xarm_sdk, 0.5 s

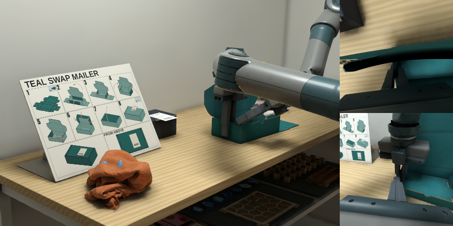R 626 13 82, 80 20 -57, 10 -97 -20, 0. L 682 8 27, 2 7 -100, -15 -99 -7, 12. Base. Camera -262 1480 554, 61 -75 -26, -77 -63 1
right.set_servo_cartesian([625.7, 13.1, 81.7, -160.4, -52.9, -10.0])
right.set_gripper_position(0)
left.set_servo_cartesian([682.0, 8.0, 26.9, -175.8, -0.4, -8.5])
left.set_gripper_position(77)
base.move(0.0, 0.0, 0.0)

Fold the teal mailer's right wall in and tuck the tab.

right.set_servo_cartesian([602.0, -94.3, 114.6, -169.2, -33.2, -6.3])
right.set_gripper_position(3)
left.set_servo_cartesian([682.3, 8.8, 15.7, -174.1, 0.1, -8.3])
left.set_gripper_position(55)
base.move(0.1, 0.1, 0.0)
